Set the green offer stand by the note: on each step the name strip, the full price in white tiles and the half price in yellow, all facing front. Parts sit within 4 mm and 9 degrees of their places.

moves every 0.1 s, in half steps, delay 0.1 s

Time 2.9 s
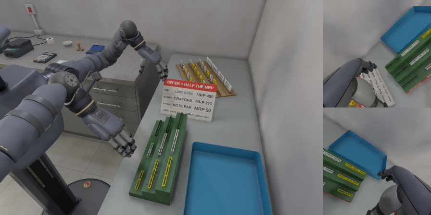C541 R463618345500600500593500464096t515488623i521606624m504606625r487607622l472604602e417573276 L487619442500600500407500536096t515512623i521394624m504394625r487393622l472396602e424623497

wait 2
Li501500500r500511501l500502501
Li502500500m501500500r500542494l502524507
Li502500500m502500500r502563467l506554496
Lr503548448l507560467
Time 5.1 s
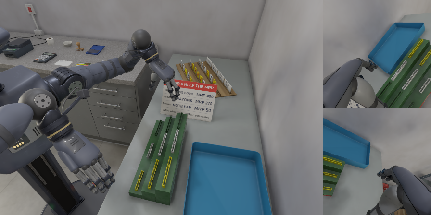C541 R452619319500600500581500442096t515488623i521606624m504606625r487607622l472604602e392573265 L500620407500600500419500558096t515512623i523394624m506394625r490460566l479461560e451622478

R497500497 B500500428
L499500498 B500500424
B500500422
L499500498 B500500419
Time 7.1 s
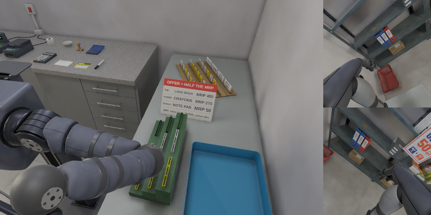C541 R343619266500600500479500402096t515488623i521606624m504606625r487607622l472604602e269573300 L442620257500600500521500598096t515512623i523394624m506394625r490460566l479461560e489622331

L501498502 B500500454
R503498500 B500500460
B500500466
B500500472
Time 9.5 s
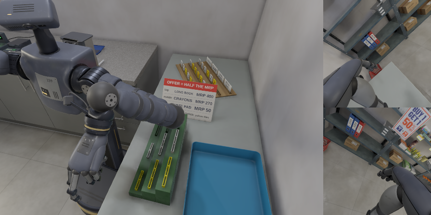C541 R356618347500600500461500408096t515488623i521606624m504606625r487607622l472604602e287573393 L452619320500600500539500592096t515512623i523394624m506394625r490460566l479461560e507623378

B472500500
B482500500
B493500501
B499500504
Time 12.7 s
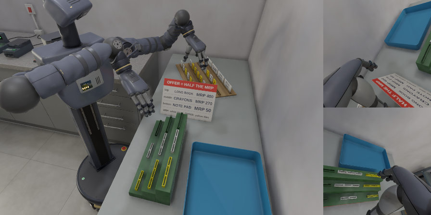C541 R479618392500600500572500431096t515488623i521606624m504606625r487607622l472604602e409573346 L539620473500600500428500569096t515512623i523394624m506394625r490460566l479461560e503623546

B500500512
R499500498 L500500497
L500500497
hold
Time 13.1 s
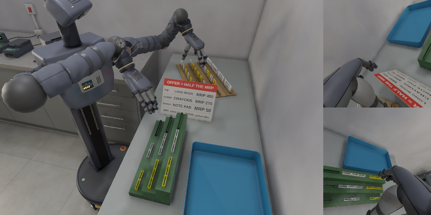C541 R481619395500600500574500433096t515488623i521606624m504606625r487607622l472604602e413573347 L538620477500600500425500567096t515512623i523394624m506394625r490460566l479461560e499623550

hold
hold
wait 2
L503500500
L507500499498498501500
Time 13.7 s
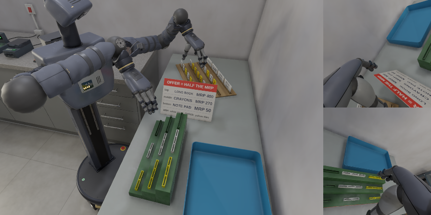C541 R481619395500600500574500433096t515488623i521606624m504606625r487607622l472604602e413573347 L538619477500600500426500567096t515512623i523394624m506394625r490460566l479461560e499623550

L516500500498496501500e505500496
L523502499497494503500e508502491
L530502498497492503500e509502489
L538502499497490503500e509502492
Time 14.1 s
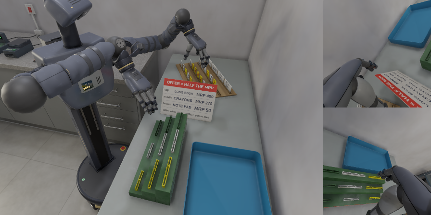C541 R481619394500600500574500433096t515488623i521606624m504606625r487607622l472604602e413573347 L541620476499600499424500565096t515512623i523394624m506394625r490460566l479461560e500623549

L545504501496488501500e511502488
L549506503494486502500e509502489
L555508503495484504500e513500487
L559510505497484503500e514498486
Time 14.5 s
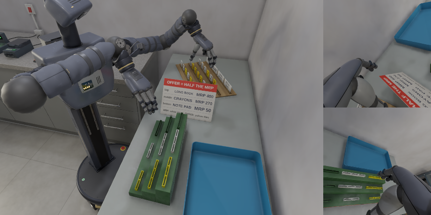C541 R481618394500600500574500433096t515488623i521606624m504606625r487607622l472604602e413573347 L551621476497600496419500558096t515512623i523394624m506394625r490460566l479461560e502623547

L563512507498482501500e514496486
L566514510500480503500e516494484
L568514513501480502500e519496479
L571516519503480500500
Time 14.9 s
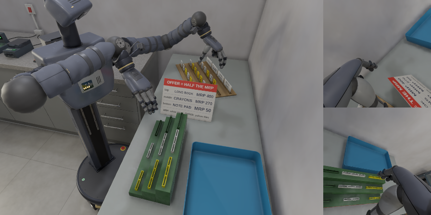C541 R481619394500600500574500433096t515488623i521606624m504606625r487607622l472604602e413573347 L564623478494600494412498547096t515512623i523394624m506394625r490460566l479461560e506621544

L570518522503478500500
L570516527504476499500e514486486
L569516533507476499500e514482486
L566514541509476498500e512476490
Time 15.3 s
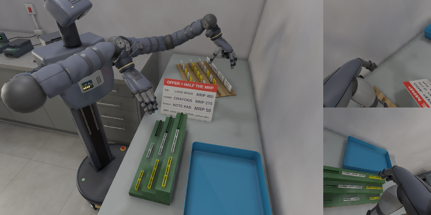C541 R481619394500600500574500433096t515488623i521606624m504606625r487607622l472604602e413573347 L579627483494600495405496532096t515512623i523394624m506394625r490460566l479461560e509620540

L561512545510476497500e511482488
L556510552512476495500e509478492
L552510553512476495500e508476494
L549506558512476495500e508478494
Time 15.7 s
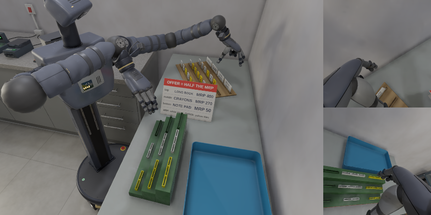C541 R481618394500600500574500433096t515488623i521606624m504606625r487607622l472604602e413573347 L593630492495600502401495515096t515512623i523394624m506394625r490460566l479461560e512615537

L543504558512478495500e508480494
L536500559512480495500e506482495
L530498558512482495500e505486496
L525498555512484495500e504484499
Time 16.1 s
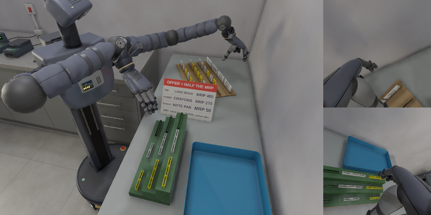C541 R481619394500600500574500433096t515488623i521606624m504606625r487607622l472604602e413573347 L602631505497600509400497498096t515512623i523394624m506394625r490460566l479461560e513611536

L520498551510484497500e503486500
L516494544509486498500e502490499
L512496537507490496500e503494500
L508496528506492498500e501494502
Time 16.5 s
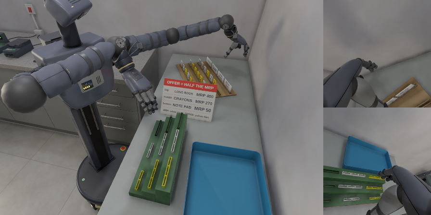C541 R481619395500600500574500433096t515488623i521606624m504606625r487607622l472604602e413573347 L607630517498599516401500486096t515512623i523394624m506394625r490460566l479461560e514608535

L505496522504494499500e502496499
L503498510e502498499
Le500500500
hold
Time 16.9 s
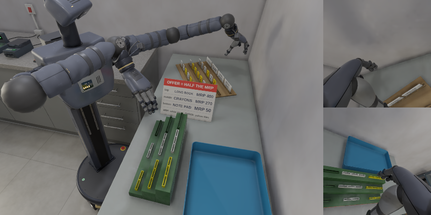C541 R481619395500600500574500433096t515488623i521606624m504606625r487607622l472604602e413573347 L608629521498598519402501482096t515512623i523394624m506394625r490460566l479461560e514608535

hold
R477500482500502500500 L497522500t500495501i500509501m500506500
R451502463 L497548500t500488501i500515501m500512500
R428502443500504500500 L499570498t500488501i500513500m500512500
R414502431500506500500 L499584498t500487500i501511500m500512500
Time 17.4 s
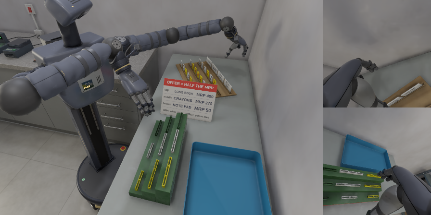C541 R477619391500600500574500433096t515488623i521606624m504606625r487607622l472604602e408574343 L608635521498598519402501482088t515506624i523404626m506400625r490460566l479461560e513609536

R409504425500506500500 L497594500t500488500i501512500m500512500
R408504428500506500500e387522456 L499596498t500488500i500512500m500512500
R410504430500506503500e381522464 L500596500t500488500i500512500m500512500
R410504430500506503500e375526472 L500590500t500489500i500512500m500512500
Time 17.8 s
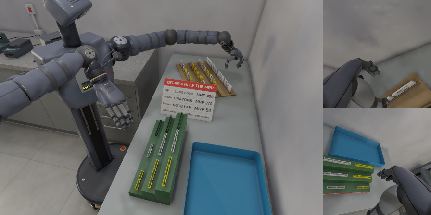C541 R458620376501600500571499429096t515488623i521606624m504606625r487607622l472604602e387578332 L608654521498598519402501483057t515490624i524420625m506416625r490460566l479461560e511612539

R408502428500506500500 L498574501t500490500i500512500m500512500
R408504428500506500500 L497556500t500491500m500512500
R407504427500506503500 L497530500t500490500i500506500m500505500
R408504428500506503500 Lt500491500m500505500
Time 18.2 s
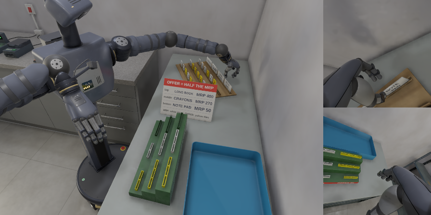C541 R439620361501600500568500426096t515488623i521606624m504606625r487607622l472604602e359586328 L608670521498598519402501482029t515477625i524435625m506432626r490460566l479461560e511615539

R408504428498506501500 Lt500496500m501504500
R410502430500506500500 Lt500499499i500502499m500502499
R410502430500506500500 Lt500493498i499504499m500504498r500499499l500500499
R414504431500506500500 Lt500499500i499500500m500501500r500499500l500499500
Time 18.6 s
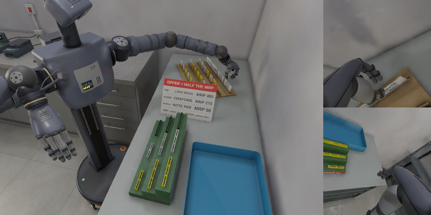C541 R419621346500600500565500424096t515488623i521606624m504606625r487607622l472604602e331598334 L608671521498598519402501482017t515470624i524438625m506437625r490460566l479461560e511615539

R427504441 Li500498501m500500501l500500501
R444502455498504501500 Lr500500501l500500501
R469500476 L503502500
R491500492
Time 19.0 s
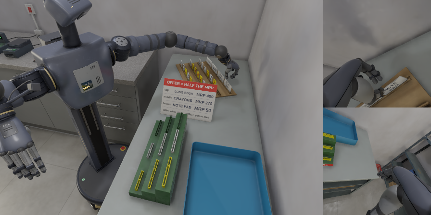C541 R403622333501600500562500422096t515488623i521606624m504606625r487607622l472604602e314606345 L608671521498598519402501482015t515468624i524438626m506438625r490459566l479461560e511615539

hold
hold
L499526498502498499500e505498496
R500500500 L499554498
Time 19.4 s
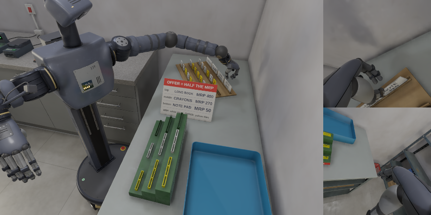C541 R402622332500600500562500421096t515488623i521606624m504606625r487607622l472604602e313607346 L608672521498598519402501482015t515469624i524438626m506438625r490459566l478461560e511615539

L502564499
L502560499t500496500i500505500m500504500
L500536500t500495500i500506500m500505500
L500514500t500495500i500507500m500505500
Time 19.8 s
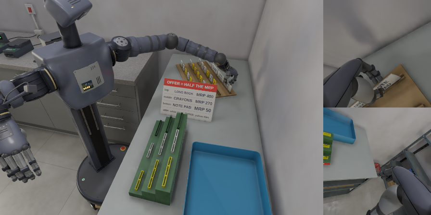C541 R402622332500600500562500421096t515488623i521606624m504606625r487607622l472604602e313607346 L608684521498598520402502482014t515468624i524439626m506439625r490459566l478461560e512618536

Lt500496500i500507500m500505500
Lt500496500i500506499m500505500
Lt500496500m500505500
Lt500496499i499504499m500501499r500500499l500500499
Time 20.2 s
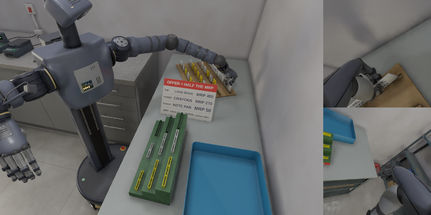C541 R402622332500600500562500421096t515488623i521606624m504606625r487607622l472604602e313607346 L608685521498598520402502482002t515463625i524446626m506446626r490459566l478461560e512618536

L500498500t501490496i498505498m500502497r500500497l501500498
L498482501t501485494i498508497m500505496l501500497
L498460501r500500497
L499430498499502498500i498509497m499506498r500500497l501500497
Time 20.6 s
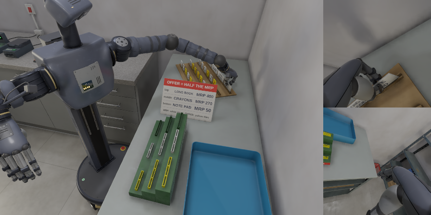C541 R402622332500600500562500421096t515488623i521606624m504606625r487607622l472604602e313607346 L608684521498598520402502482000t515461624i524447626m506446624r490460564l479461558e512618536

L496408495500504500500r500500497
L493392495500506500500t502487495r500500497l500500498
L488388492500506500500m500507497r500500497l500500498
L481390487500506500500
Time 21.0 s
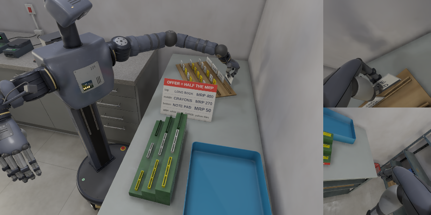C541 R402622332500600500562500421096t515488623i521606624m504606625r487607622l472604602e313607346 L608666520499598519401503484000t515461624i524448626m506446625r491460560l479461555e510613540

L474394478500508500500r499499498l500499498
L459408464500508500500
L443424451500508500500
L429450440500508500500m499506497r500499498l500499499
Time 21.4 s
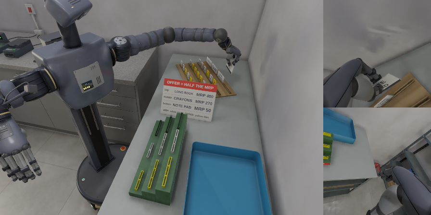C541 R402622332500600500562500421096t515488623i521606624m504606625r487607622l472604602e313607346 L602644515501598519401503489000t515461624i524448626m507447625r490459558l479460553e508609543

L419472432500508503500
L414484429500506503500
L414488426498506501500r500498499l500499499
L413492424498508501500
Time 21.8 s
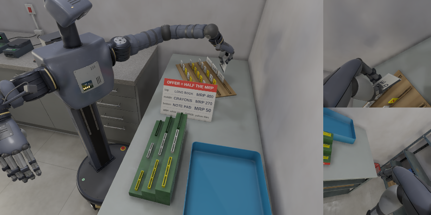C541 R402622332500600500562500421096t515488623i521606624m504606625r487607622l472604602e313607346 L586636502502598519400503495000t515461624i524448626m506447625r490458556l478459551e504608547

L411494425500508503500
L411498425501508502500
L413502424500508500500
L413506424498506501500
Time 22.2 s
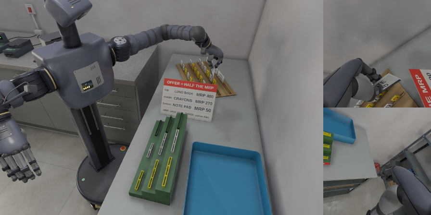C541 R402622332500600500562500421096t515488623i521606624m504606625r487607622l472604602e313607346 L567634486504598519400504501000t515461624i524448626m506447625r490457555l478458551e504608547

L413510424500506503500e528504468
L413514424500508503500e533504459
L413516424500508503500e538508452
L413518424498508501500
